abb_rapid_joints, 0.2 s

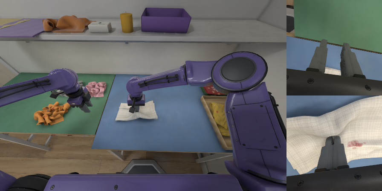R joints 123 2 53 93 -34 -68 86, 450 41 34, 0 2 -100, -2 100 2, 3. L joints 155 65 27 122 -43 -94 -21, 418 308 102, 0 0 -100, 100 0 0, 28. Torso joints 604. Base. Head 0 50. Camera 128 0 555, 64 0 -77, 0 -100 0
T_ROB_R: MoveAbsJ [122.7,1.9,53.1,93.1,-33.9,-67.5,86.5], vmax, fine, tool0;
T_ROB_R: g_MoveTo 3.2;
T_ROB_L: MoveAbsJ [154.8,65.3,27.3,121.9,-42.7,-93.7,-20.8], vmax, fine, tool0;
T_ROB_L: g_MoveTo 28.4;
Set_torso [603.6];
Set_base [0.0,0.0,0.0];
Set_head [0.0,50.0];

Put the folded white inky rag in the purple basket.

T_ROB_R: MoveAbsJ [126.5,5.8,56.3,95.1,-30.4,-70.3,86.1], vmax, fine, tool0;
T_ROB_R: g_MoveTo 5.9;
T_ROB_L: MoveAbsJ [154.7,65.2,27.3,121.9,-42.7,-93.6,-20.8], vmax, fine, tool0;
